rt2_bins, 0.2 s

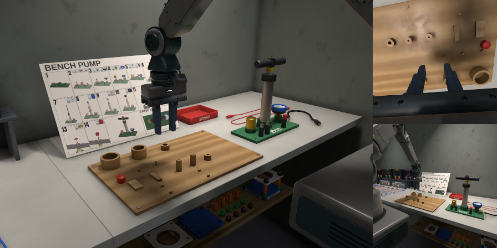R 563 217 110, 0 0 -100, 1 100 0, 34. Base. Camera -61 591 386, 77 -54 -34, -58 -81 0

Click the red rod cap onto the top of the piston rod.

0 125 162 110 127 128 131 177 128 128 128
